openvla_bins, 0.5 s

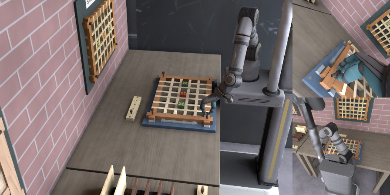R 307 77 1740, 2 84 54, -98 -8 16, 8, tips 12 29 104, 18 49 105, 4 50 106. Base. Camera 1072, -2 -84 -54

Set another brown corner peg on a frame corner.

128 133 131 128 128 128 0 128 128 128 128 128 128 128 128 128 128 128 128
